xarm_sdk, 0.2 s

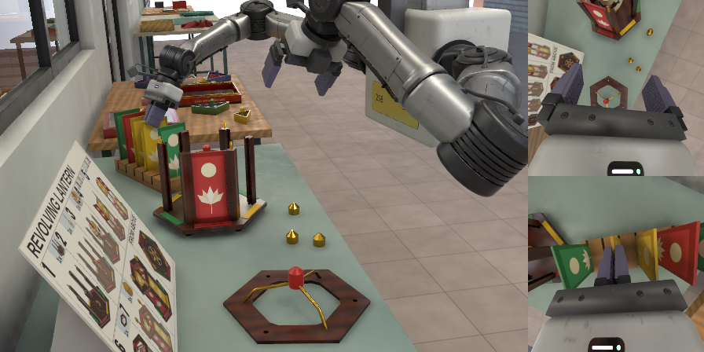R 596 -352 166, 50 22 -84, 39 -92 0, 3. L 402 194 350, 23 -54 -81, -97 -4 -24, 94. Base. Camera 768 1149 548, -28 -90 -35, -95 31 -3
right.set_servo_cartesian([596.0, -352.4, 166.4, -179.7, -33.1, 22.7])
right.set_gripper_position(27)
left.set_servo_cartesian([402.0, 193.7, 350.4, -163.2, -32.0, -96.8])
left.set_gripper_position(850)
base.move(0.0, 0.0, 0.0)

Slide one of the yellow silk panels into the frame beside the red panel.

right.set_servo_cartesian([597.0, -352.5, 188.4, -179.8, -33.1, 22.8])
right.set_gripper_position(0)
